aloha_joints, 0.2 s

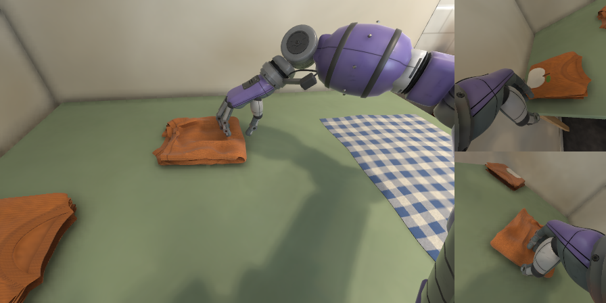R joints 111 88 -70 100 119 -62 -46, 490 -371 838, 6 6 -100, 62 78 9, 37, tips 15 22 124, 21 74 125, 4 75 125, -12 75 122. L joints 122 73 -58 139 78 -88 56, 441 215 918, 0 0 -100, -99 13 0, 35, tips 15 -22 124, 21 -72 125, 4 -72 125, -12 -73 121. Torso joints 240. Base. Head -43 40. Camera 197 -58 1131, 56 -52 -64, -68 -73 0
[2.131, 1.281, -1.016, 2.423, 1.359, -1.540, 0.973, 0.37, 0.015, -0.022, 0.124, 0.021, -0.072, 0.125, 0.004, -0.072, 0.125, -0.012, -0.073, 0.121, 1.940, 1.539, -1.227, 1.743, 2.072, -1.079, -0.806, 0.39, 0.015, 0.022, 0.124, 0.021, 0.074, 0.125, 0.004, 0.075, 0.125, -0.012, 0.075, 0.122, 0.240, 0.000, 0.000, 0.000, -0.749, 0.700]

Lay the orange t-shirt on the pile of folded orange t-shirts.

[2.131, 1.281, -1.016, 2.423, 1.359, -1.540, 0.973, 0.36, 0.015, -0.022, 0.124, 0.021, -0.072, 0.125, 0.004, -0.071, 0.125, -0.012, -0.072, 0.121, 1.926, 1.540, -1.235, 1.744, 2.074, -1.059, -0.819, 0.40, 0.015, 0.019, 0.124, 0.021, 0.075, 0.125, 0.004, 0.074, 0.125, -0.012, 0.075, 0.122, 0.240, 0.000, 0.000, 0.000, -0.748, 0.700]
